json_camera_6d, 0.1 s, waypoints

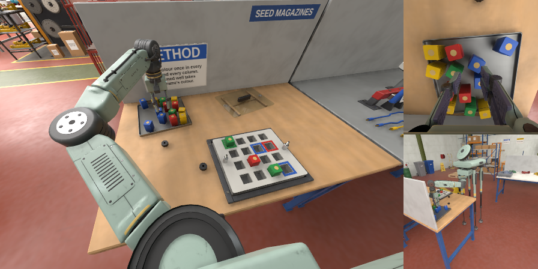R -198 -144 678, 1 69 73, -97 20 -17, 41. Base. Camera 498, 0 -68 -74
{"arm": {"position": [-0.198, -0.144, 0.678], "rotation": [0.261, 0.700, -0.664, -0.965, 0.196, -0.174], "gripper": 0.041}, "base": [0.000, 0.000, 0.000]}

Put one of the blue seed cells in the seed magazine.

{"arm": {"position": [-0.226, -0.158, 0.690], "rotation": [0.236, 0.715, -0.658, -0.972, 0.174, -0.159], "gripper": 0.042}, "base": [0.000, 0.001, 0.000]}
